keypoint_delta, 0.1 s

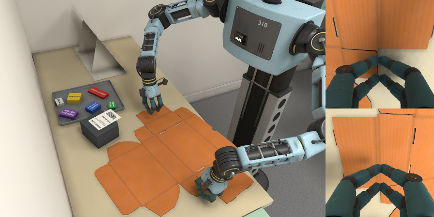R -13 802 930, 14 98 -16, 59 -22 -78, 0, tips 18 -3 130, 19 7 131, -19 5 130, -19 -5 130. L 180 832 539, -13 97 18, 59 23 -78, 0, tips 18 6 130, 19 -8 130, -19 -7 130, -19 7 130. Base. Camera 858, 2 65 76, 100 -3 0

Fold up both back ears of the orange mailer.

R438508464514495479513491480t500501499i500496497m500498499r500502499 L505503491485495516486492516t500497499i500503499m500503499r500498499 B500500500
